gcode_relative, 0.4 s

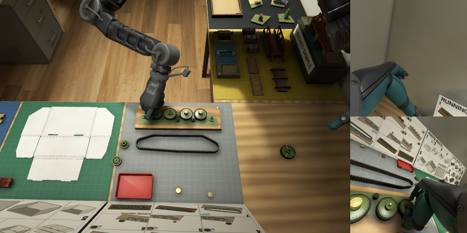R 481 -267 34, 5 -3 -100, 87 -49 6, 15, tips 17 26 106, 17 68 108, 6 44 69, -10 41 62. L 751 165 371, 59 -51 -63, -73 -67 -15, 96, tips 15 12 123, 21 -106 124, 4 -106 125, -13 -107 122. Base. Camera 926 -165 748, -52 -3 -86, -2 100 -2

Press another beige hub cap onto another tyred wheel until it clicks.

T1 G91 G1 X-0.1 Y-0.1 Z7.1 A0.0 B0.0 C0.0 S13.7
T1 M100 (index) 0.0 -1.2 0.0
T1 M100 (middle) 0.0 -0.4 2.9
T1 M100 (ring) 0.0 -0.4 1.9
